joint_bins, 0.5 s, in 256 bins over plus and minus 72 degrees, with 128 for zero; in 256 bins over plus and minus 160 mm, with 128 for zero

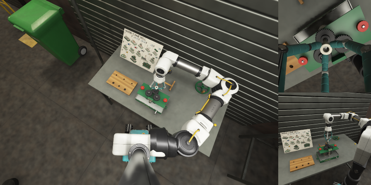R joints 88 47 -86 112 -91 93 67, 430 -130 249, -1 0 -100, -100 4 1, 19, tips 0 -13 199, 15 10 199, -14 9 199. Torso joints 465. Base. Camera 34 -7 1144, 36 1 -93, 3 -100 0

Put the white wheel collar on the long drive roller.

127 128 128 128 127 127 128 6 128 127 128 128 127 128 128 128 128 128 128 128 128
